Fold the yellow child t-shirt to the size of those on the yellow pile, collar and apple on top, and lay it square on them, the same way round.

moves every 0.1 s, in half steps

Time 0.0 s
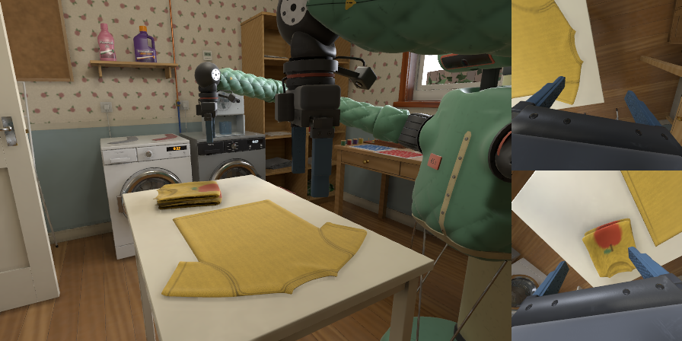C513 R462537512500600500507500400110e551499601 L519531354500600500507500400110e621494280

R502498502500500500460 L502496502500500500460
R508498499500502500460 L507498509500502500460
R517502495500508500460 L513502522500508500460
R524504490500512500460 L519504533500512500460
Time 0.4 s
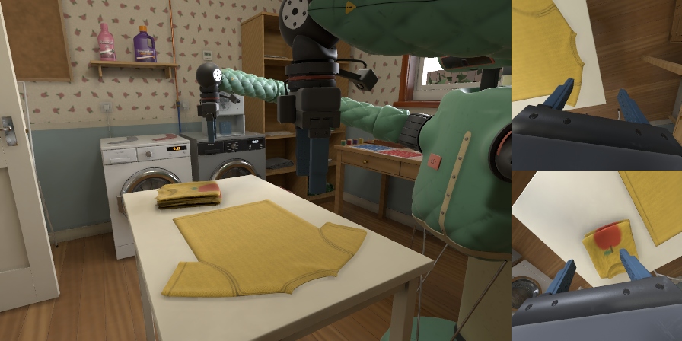C513 R464537511500600500503500400070e551499601 L521532356500600500503500400070e621494281

R529506486500514500460 L524506542500514500460
R533506485500516500472 L525510547500516500472
R537510482498518500500 L528512553500520500500
R542512480498520500500 L531512558500522500500e478490513
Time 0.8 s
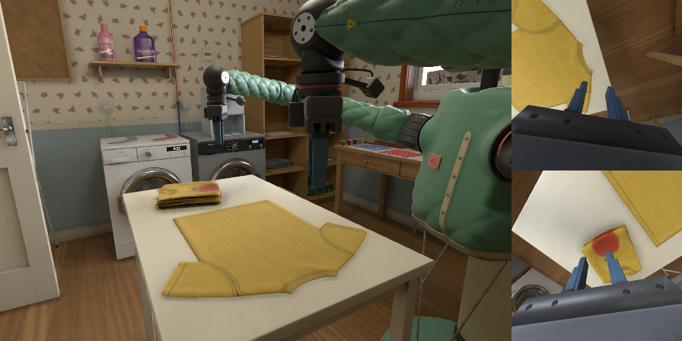C513 R470540507500600500491500400035e552499602 L526535366500600500491500400034e619494281

R544514479500524500500 L534514564500522500500e475486514
R546514477500526500500 L538516567500524500500e471488516
R549516475500526500500 L540520569500526500500e467492517
R552520476500526500500 L539522573500528500500e465490519
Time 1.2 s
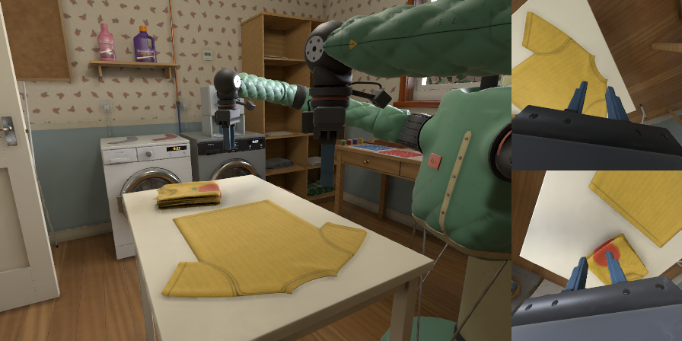C513 R480544502500600501473500404035e553499604 L533539380500600499473499404034e616492284

R553522474500528500500 L540522577500528500500
R553524472498528500500 L542524578502528500500
R553526472498530500500e496504497 L542528578502530500500
R553528474500530500500e497500495 L542532578500530500500
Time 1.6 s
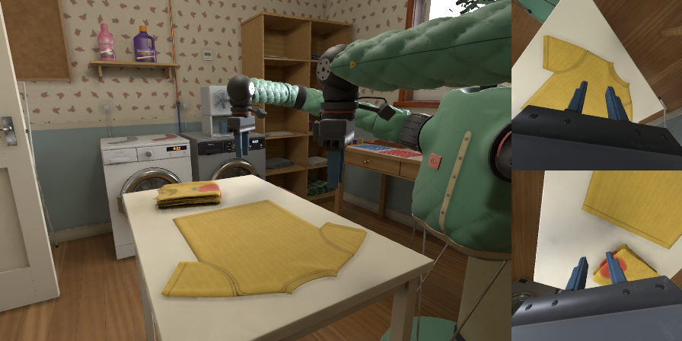C513 R491549496500600500453500412035e554500605 L542545396500600500453500412034e608490288

R551530474500528500500e493504493 L542532578500530500500
R549534475498528500500e491510492 L541536575500528498500
R546536477498528500500 L539536571500528498500
R544540479500528500500 L540540569502528500500e443496541
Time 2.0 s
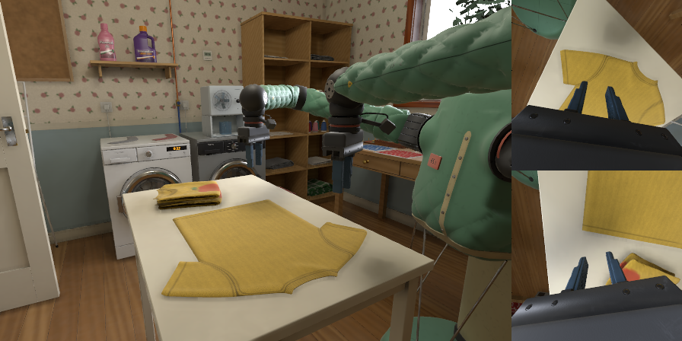C513 R501557490500600500435500424035e554500605 L550554412500600499435500424034e597487295

R538540480500528500500 L536540565502528500500e445498540
R533540481498526500500 L531542558500526500500e443502539
R531542485498524500500 L530546553500524500500e441510541
R524542490500522500500 L527548547502522500500e448514534
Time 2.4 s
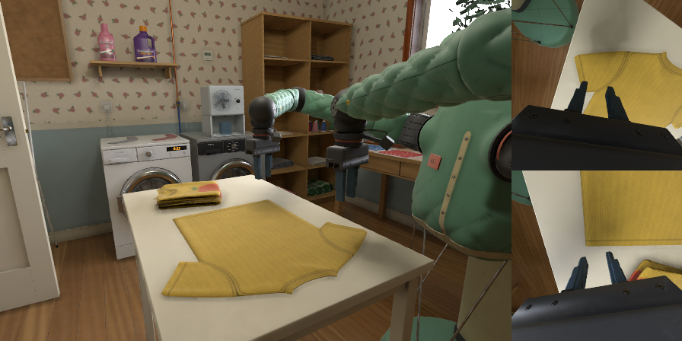C513 R507567487500600500422500437035e553502605 L556563424500600499422499437034e587486303

R518542491500522500500 L522548538502522500500
R513538492500520500500 L518548529500520500500
R511534496500516500500 L513546520500518500500
R507530497500514500500 L508542513502516500500
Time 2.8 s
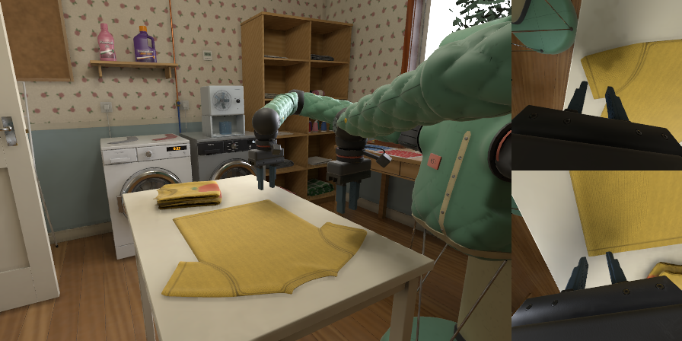C513 R510575486500600500414500448035e551505604 L559574430500600500414500449034e578489309

R504526499500514500500 L507536507502512500500
R502514498 L504522503500508500500
R502504500500504500500 L504510501e493506505
R502498500e496502497 L502500500
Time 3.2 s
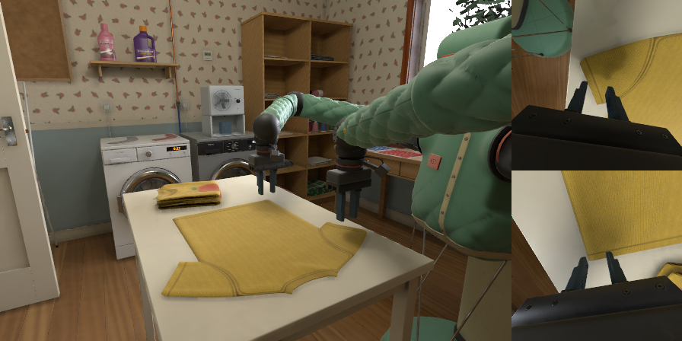C513 R510579485500600500412500453035e551507603 L560579430500600500412500453034e576492310

Re495500493 L502496500
hold
hold
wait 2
R504494501 L504496501
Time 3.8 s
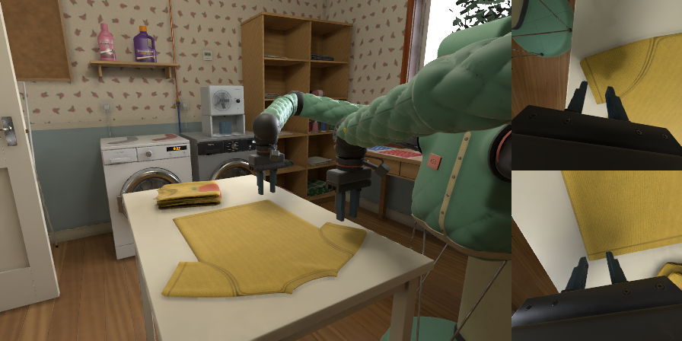C513 R510578485500600500412500453035e551506603 L560578430500600500412500453034e576492310

hold
hold
hold
R502506498 L500504498
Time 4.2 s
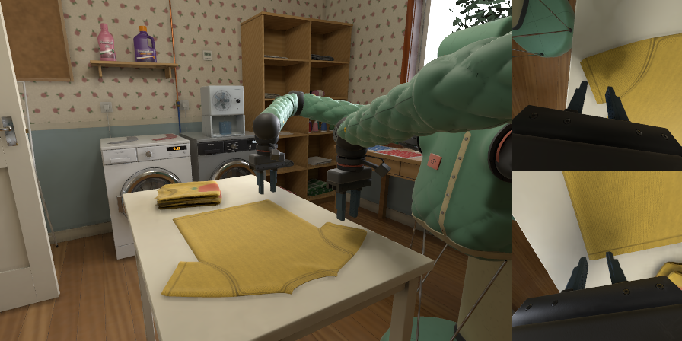C513 R510578485500600500412500453035e551506603 L560578430500600500412500453034e576492310

R502514498 L500512498
R502520498 L500520498
R500522500 L502522500
R502522500 L502520500
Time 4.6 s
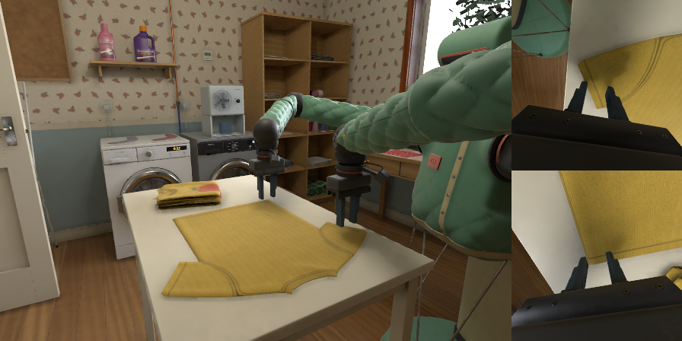C513 R510583485500600500412500453035e550508603 L560583430500600500412500453034e575494310

R502518498 L502516500
R502508498 L500508498
hold
L502498500
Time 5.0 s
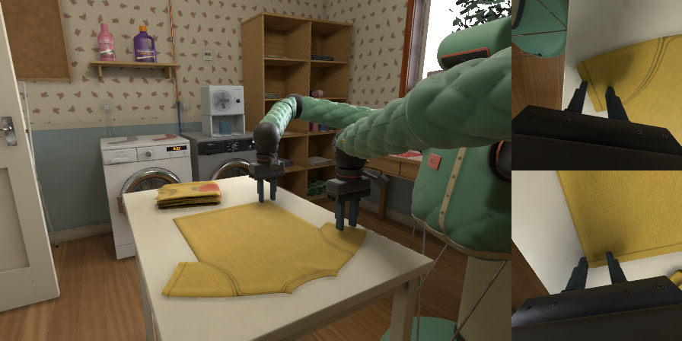C513 R510585485500600500412500453035e550510603 L559585430500600500412500453034e574496310

hold
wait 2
R502498500
R502500500 L502500500
R502502500 L502502500
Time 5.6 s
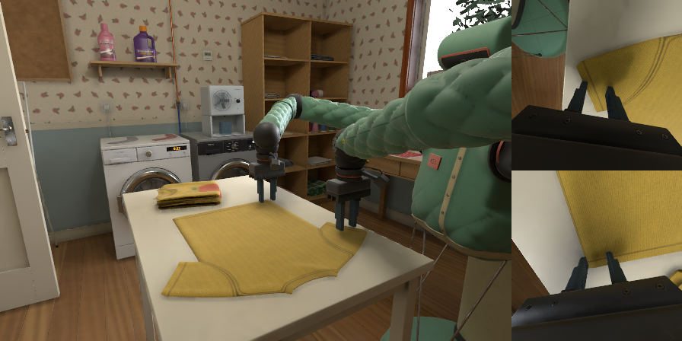C513 R510585485500600500412500453035e550510603 L560585430500600500412500453034e574496310

R502504500 L502504500
R502504500 L502504500
R502502500 L502502500
R502502498 L502502498
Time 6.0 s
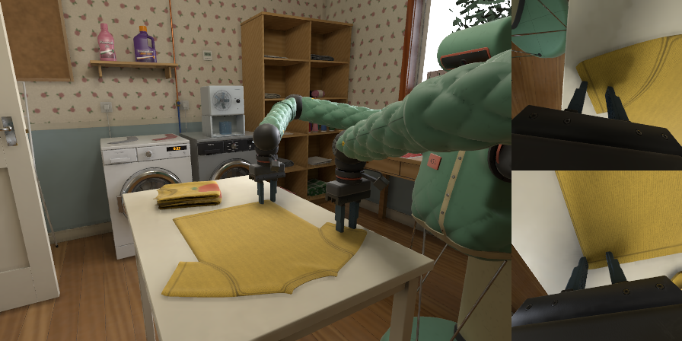C513 R510587485500600500412500453035e550510603 L560586430500600500412500453034e573497310

R502502498 L502502498
R502502500 L502502500
R502502500
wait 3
L500502500
hold
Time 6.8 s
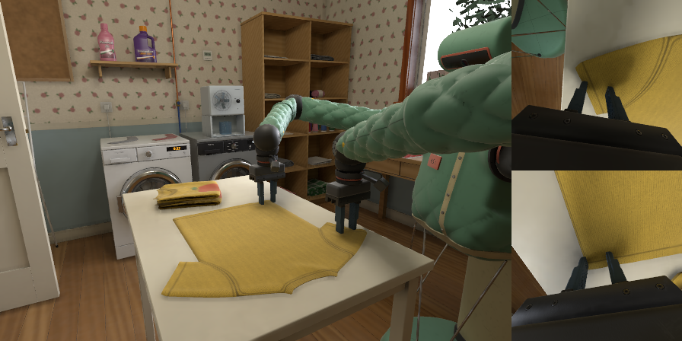C513 R510587485500600500412500453035e550511603 L560587430500600500412500453034e573497310

hold
R502504500
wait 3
R500502500500500500497 L500502500500500500497
R498502498 L498502498
R496504497500500500497 L494502497
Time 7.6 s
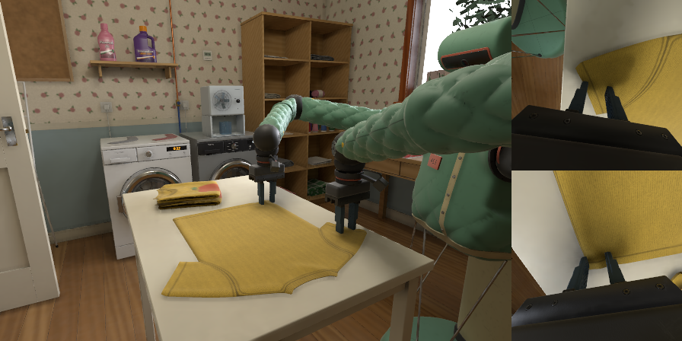C513 R509587485499600500412499453030e549511603 L559587430500600500412500453031e573497310

R494502497500500498497 L495502495500500502497
R495502495500500498497 L495502495
R495504495500500500497 L495502495500500500497
R495504495500500500497 L494502497
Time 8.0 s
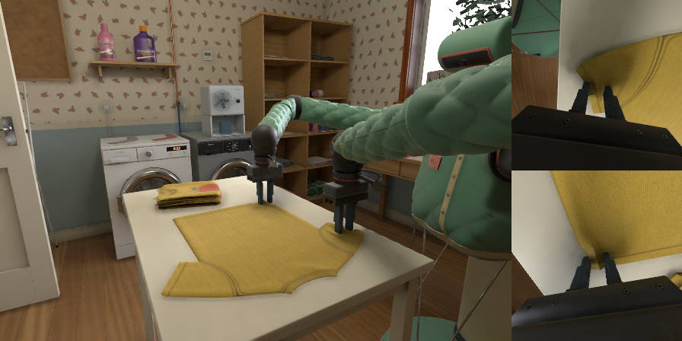C513 R508587484500600500412500453024e549511602 L558587429500600500412500453027e574498309

R496502497500500500497 L496502497500500500497
R496502497500500500497 L496502497
R498504498500500500497 L498504498500500502497
R502504498500500500497
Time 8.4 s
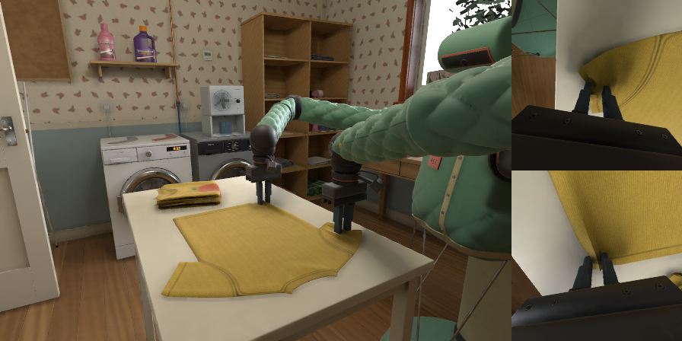C513 R507587484500600500412499453018e548511601 L557587429500600500412500453021e574498309

R502502498500500500497 L502502498500500500497
hold
R502504500500500498497 L502502500500500500497
hold
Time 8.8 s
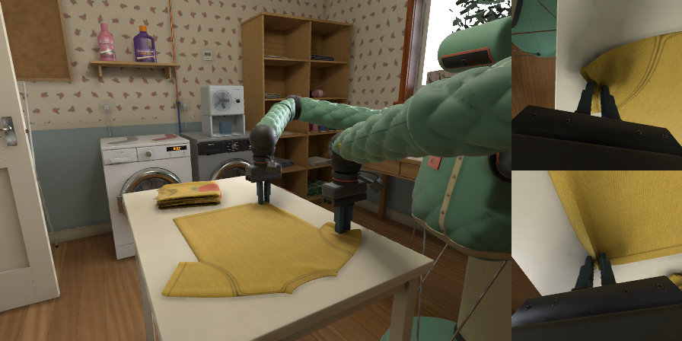C513 R507587484500600500412500453013e548511601 L557587429500600500412501453016e574498309

R504504501500500500497 L502502500500500502497
hold
R504504501500500500497 L502502500498500500497
hold
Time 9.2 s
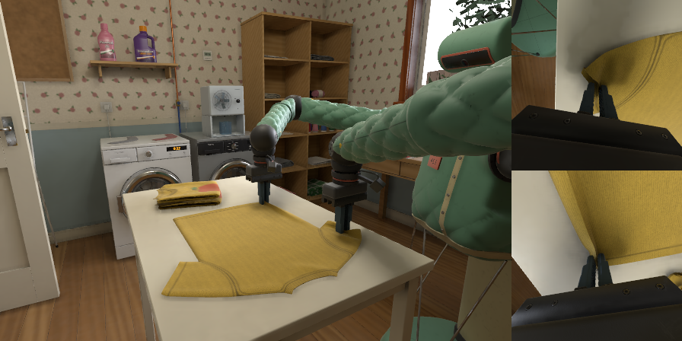C513 R507587484499600499412499453007e548511602 L557587429500600500412500453011e574498309

R502504500500500498497 L502502500500500500497
hold
L502502500500500500497
hold
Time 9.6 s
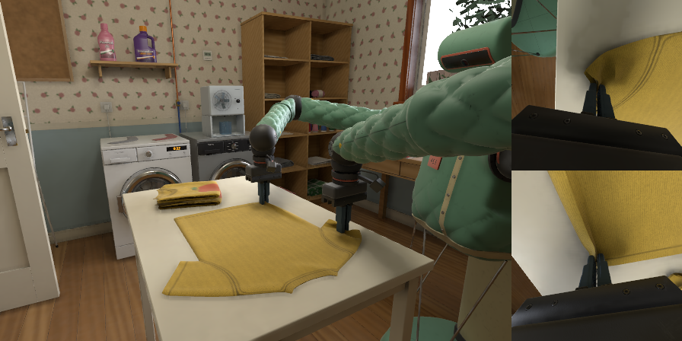C513 R507587484500600499412500453005e548511602 L557587429500600500412500453004e574498309

hold
R504504501502500500507
hold
R502504500500500500500 L502502500500502500507
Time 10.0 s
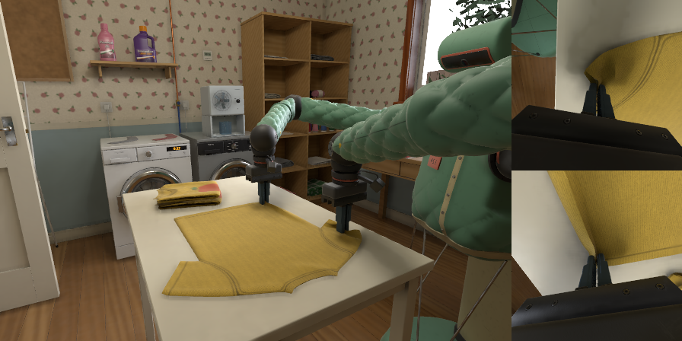C513 R507587484500600500412500453005e548511601 L557587429500600500412500453004e574498309

hold
R502504500500500500490 L502502500500500500490
hold
hold
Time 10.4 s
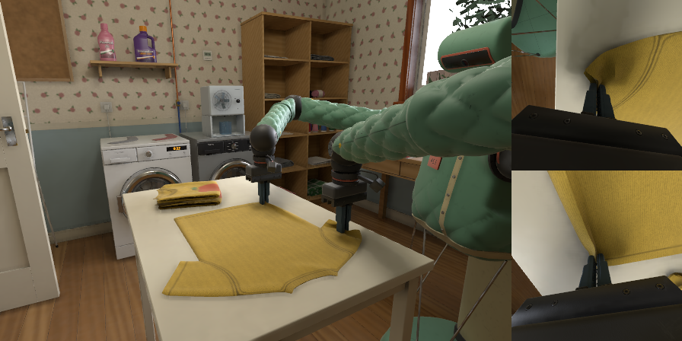C513 R507587484500600500412499453005e548511601 L557587429500600500412500453004e574498309

hold
R504502501500500498500 L502498500
R502498500503500496500 L502488500500500498500
R502494498505500495500 L500480498503500494500
R502490498505500493500 L498472498503500494500
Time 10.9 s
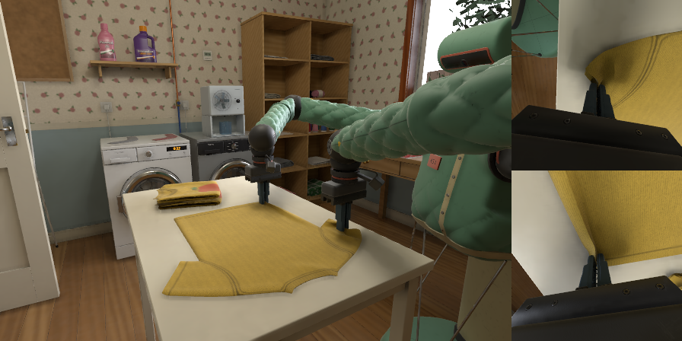C513 R507587484502600501412502453005e548511600 L557585429502600501412502453004e575498308

R500488498505500493500 L497468495503500494500
R498486500505500493500 L495468495503500492500
R498486498503500492500 L491468494506500491500
R497486495504500490500 L487468494506500491500e510500489
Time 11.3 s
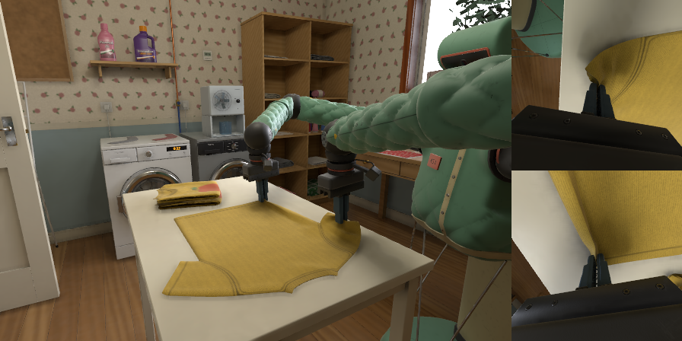C513 R506584483507600504412508453005e546509598 L555579427507600504412508453004e578498305

R497486495506500491500 L483468491505500493500
R494486497506500491500 L480468489503500492500
R492486497506500491500 L474468486504500490500
R491486494506500491500 L470468485506500491500
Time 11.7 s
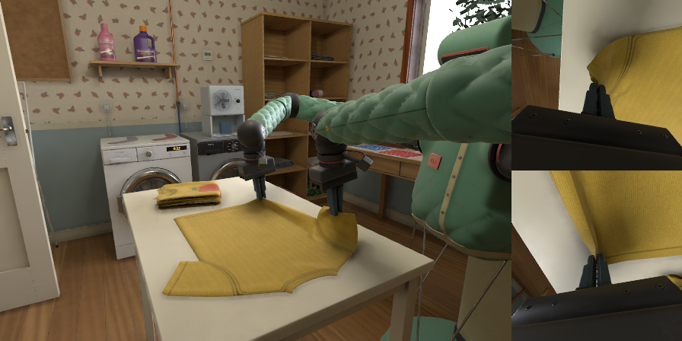C513 R505582482514599508413516454005e544508594 L550572425514599507413515454004e581497303

R489486492506500491500 L466470482506500491500
R487488492506500491500 L465474480506500491500
R487488494506500491500 L461478480506500489500e501510496
R487490494506500489500 L457480477506500489500
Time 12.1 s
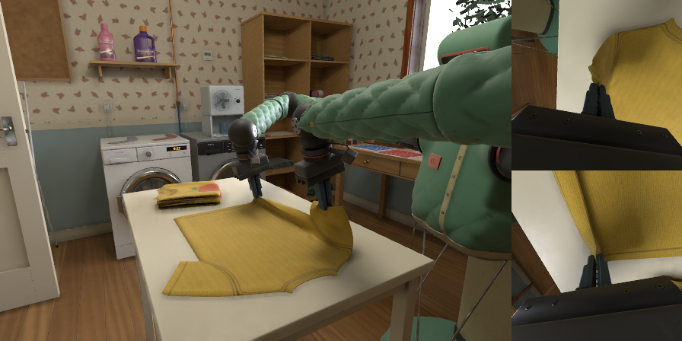C513 R502580481521597512414524454005e541507589 L542567421521597512414524455004e583499301

R485492494506500489500 L455482477504500490500
R483492491506500489500 L455488477504500490500
R487494492505500493500 L462492482503500492500
R496496497503500496500 L481494491503500496500
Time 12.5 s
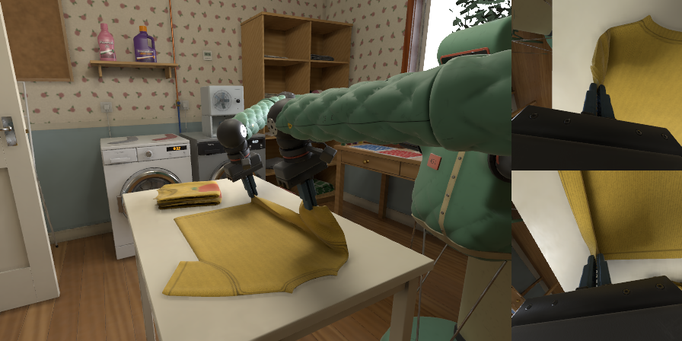C513 R498578479529595516416533456005e538508583 L533565416528595515416532456004e583501300

Re494502489 L496496499
L504496503500500500500
L504498503
hold
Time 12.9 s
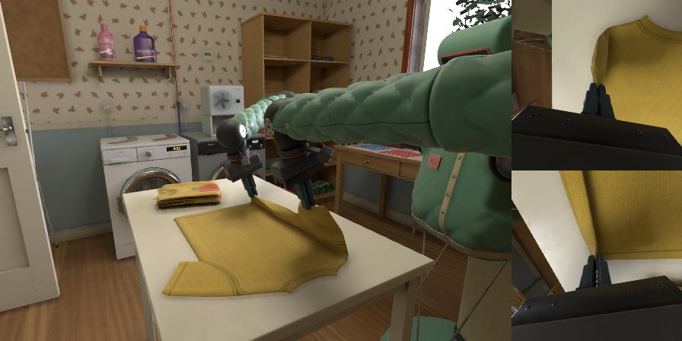C513 R499578479529594516417533456005e538507582 L532564415529595515416532456004e583502300

hold
hold
hold
hold
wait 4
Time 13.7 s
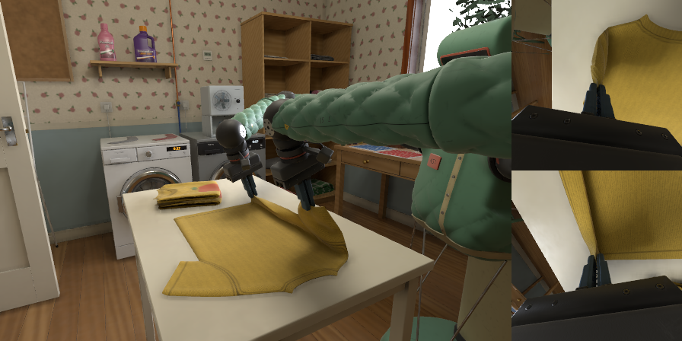C513 R498578479529594516417533456005e538507582 L532565415529595515416533456004e583502300

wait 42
R500498502 L498496500
R492494499501500496500 L481496493503500496500
R485492495502500490500 L462496484506500491500e484512510
R483494493504500488500 L455502477506500489500e482514511
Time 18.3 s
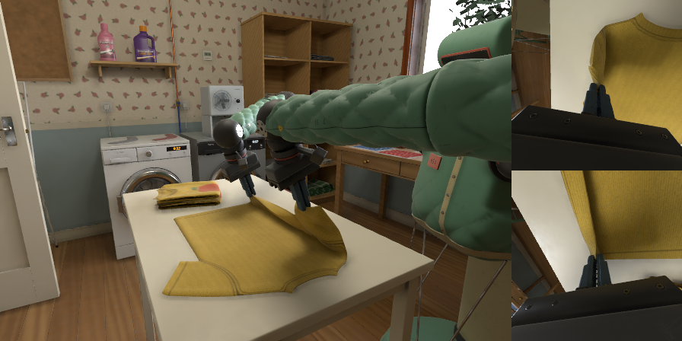C513 R497578478532593517418536456005e537507580 L528564413532593517417536457004e582503300

R485500494506500489500 L453506476504500488500
R487500494506500491500 L457510479506500491500
R487502494506500491500 L459514479506500491500
R489502494506500491500 L465516480506500491500
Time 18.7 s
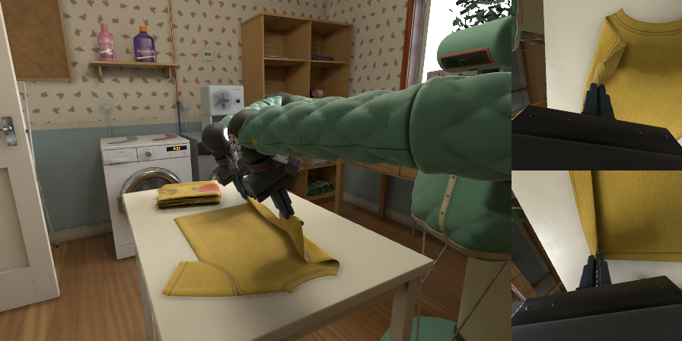C513 R493578476539590520421544458005e534508575 L518567408539590521421544458004e579507301

R491504494506500491500 L468520483504500490500
R490506496506500491500e484504461 L472522485504500490500e475520516
R492506497506500491500e484496459 L474524488504500490500e477522517
R492504497504500490500e486494459 L479524491505500493500e477524517
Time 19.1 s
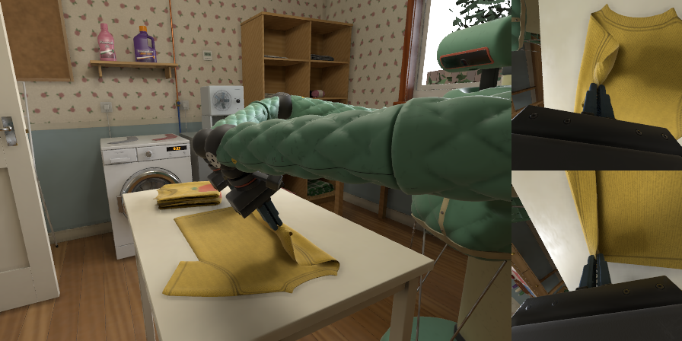C513 R491580475545586524424551460004e531508568 L512572405546586524424551460004e576510303

R494506499504500490500e488498462 L483526493505500493500
R496506499505500493500 L487524494503500492500
R498506500505500493500 L490524496503500492500
R500506500503500492500e487514469 L492522497503500492500
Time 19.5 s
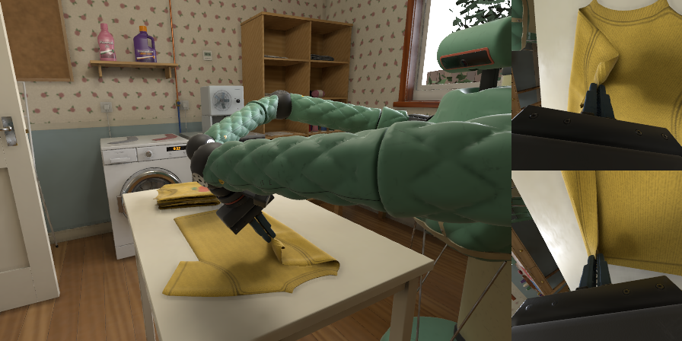C513 R489582474550582527427557462004e530507563 L508578403550582526427557462004e574515304

R500506500503500492500e489500466 L496522499503500492500
R500504502503500494500e491494466 L498522500503500494500
R502504502503500494500e493498470 L500518500503500494500
Re492506476 L502510500
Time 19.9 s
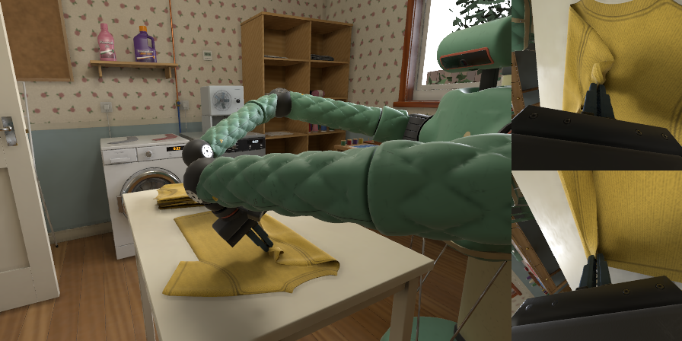C513 R489584474554579528430561463004e529504559 L507583402554579528430561463004e572518305

hold
hold
L502496502
hold
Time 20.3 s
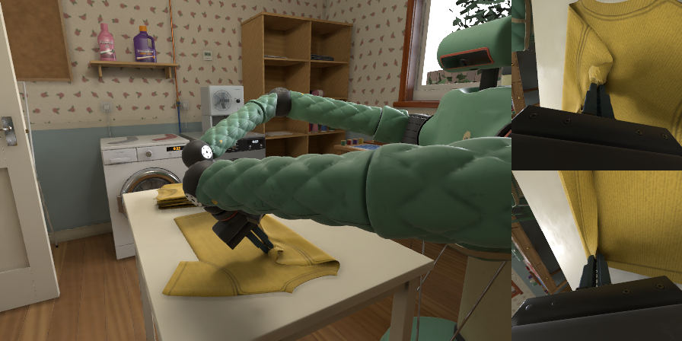C513 R489584474554579529430562463004e529504559 L507584402555579529430562463003e572518305

hold
L502496502
R502498502 L501496504
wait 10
R502496502500500502528 L502496502500500502529
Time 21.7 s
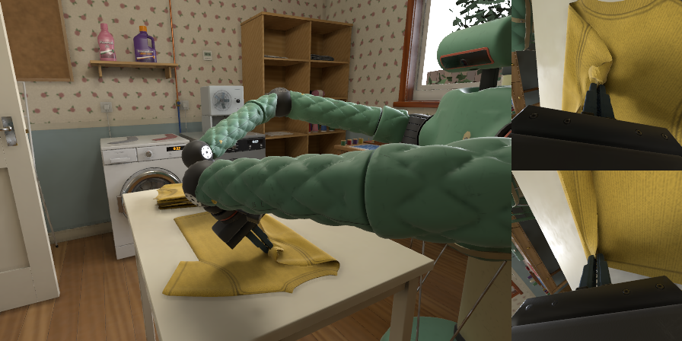C513 R489584474554579529430562463004e529504559 L507584403555579529430562463003e572518305

R502494502497500504500 L502494500
R502494502497500504500 L502492500497498504500
R502494502497500504500 L500492502497498506500
R500494500497500506500 L500496502497500506500
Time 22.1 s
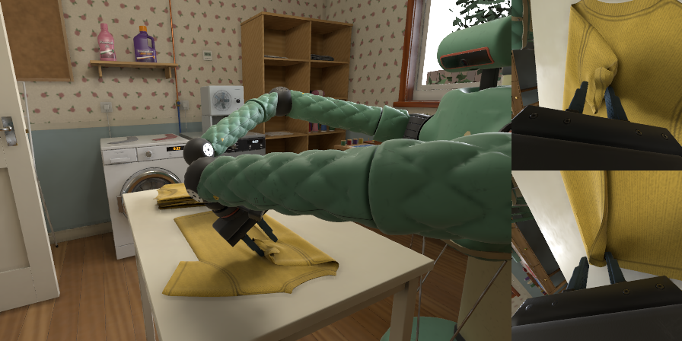C513 R489583474552581527429559462032e530503560 L507583403552580528429559462032e573517305

R500494500497500506500 L500494500497500506500
L502492500497500506500
R502494502497500504500 L502492500
L502494502500500502500
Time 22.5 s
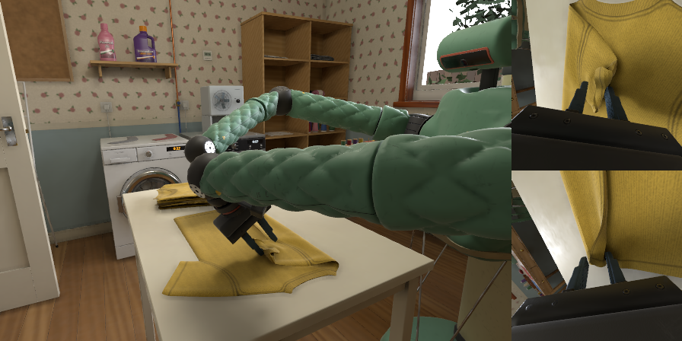C513 R489582474550583526427556461032e530502562 L507582402550582527427557461032e573516304

hold
hold
hold
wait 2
R502498502497500506500 L500498500497500506500
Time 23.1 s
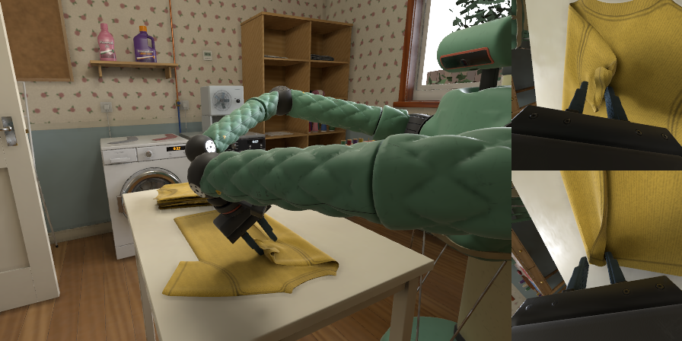C513 R489582474550583526427556461032e531502562 L507582402549583527427556461032e573516304

R500498500494500511500 L498498500494500511500
R500496500494500515500 L498498500492500515500
R500498500494498515500 L498498498492500515500
R498500500491500517500 L497500495491500517500e497488506
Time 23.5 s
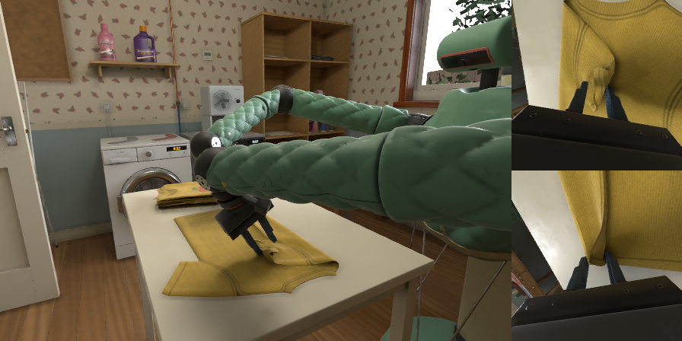C513 R489582474541588522422547458032e532501565 L506582402542588523422547459032e575515303

R496500499491500517500 L495500495491500519500
R496498499491500519500 L492498497489500518500
R494498497489500518500e504498511 L491500494489500518500
R493500495489500520500 L491500494489500520500
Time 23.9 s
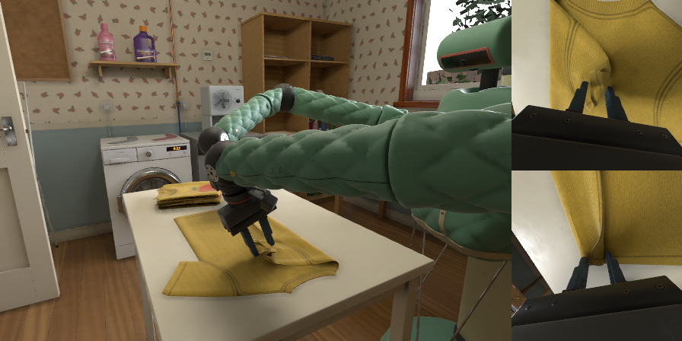C513 R487583473529594516417533456032e534499570 L504583400530594516417533456032e576511303

R493500495489500520500 L489498492488500522500
R489500494488500522500 L487498490488500522500
R485500494488500524500 L484500487488500522500
R481500491486500524500 L480500487486500524500
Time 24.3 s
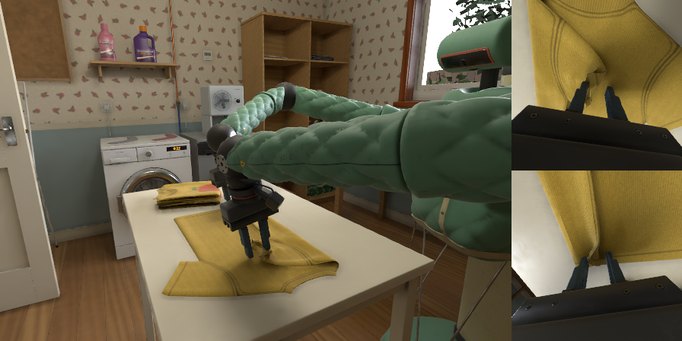C513 R484584472514599508413516454032e537498575 L501584398514599508413516453032e578508302

R479500491486500524500 L478498484486500524500e497488506
R479498491491500519500 L476498484491500519500e495492507
R479498491494500511500 L478498486494500511500
R478498488497500506500 L476498486
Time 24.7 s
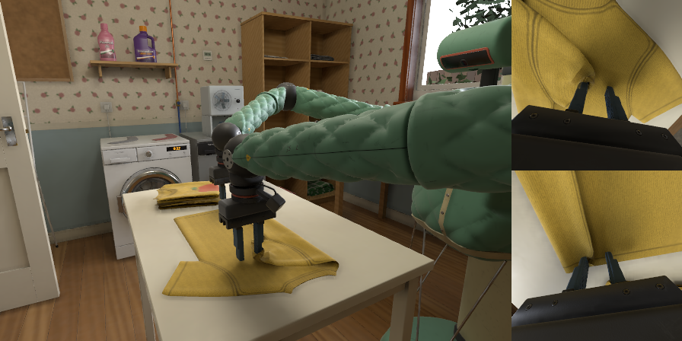C513 R480584469501600501412501453032e538498577 L496584394501600500412501453032e579506301

R480498489 L476498486
R480498489 L478496486
R478498488 L478496486
R476496488 L474496488
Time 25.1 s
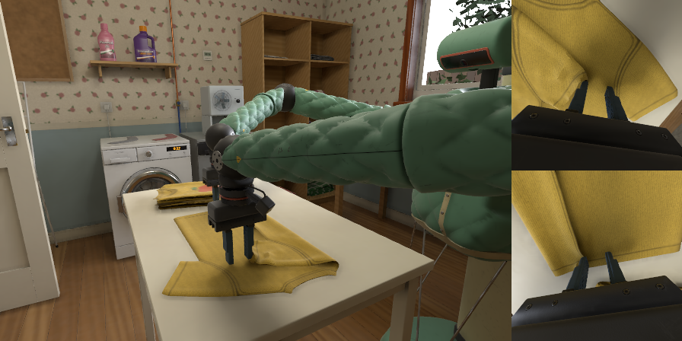C513 R475584466500600501412500453032e536500574 L491584391500600500412500453032e578507302

R474496488e483510467 L472496487
R470496485e482510461 L470494485
R466496482 L468494485e481506515
R462494482 L466492484e479504519
